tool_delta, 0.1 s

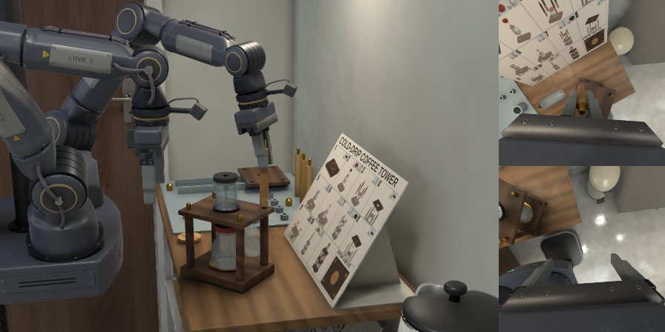R -178 419 1285, 0 100 0, -1 0 -100, 110. L 31 440 1527, 19 98 -8, -40 1 -92, 18. Base. Camera 712, 0 28 96, 100 1 0

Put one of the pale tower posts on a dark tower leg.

R500500500500500500500 L499500505500500500491
